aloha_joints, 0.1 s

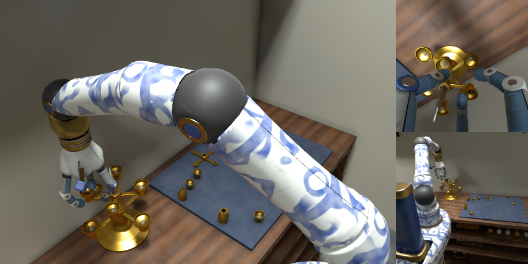R joints -24 42 -19 72 13 67 -20, 610 120 211, 2 -1 -100, 91 42 1, 42, tips 0 -29 147, 25 14 147, -25 15 146. Torso joints 585. Base. Camera 53 394 802, 52 -61 -60, -77 -64 -3
[-0.415, 0.733, -0.329, 1.263, 0.220, 1.166, -0.346, 0.29, 0.000, -0.029, 0.147, 0.025, 0.014, 0.147, -0.025, 0.015, 0.146, 0.585, 0.000, 0.000, 0.000]

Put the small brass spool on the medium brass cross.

[-0.474, 0.570, -0.337, 1.566, 0.190, 1.034, -0.338, 0.30, 0.000, -0.028, 0.147, 0.024, 0.014, 0.147, -0.025, 0.015, 0.146, 0.585, 0.000, 0.000, 0.000]
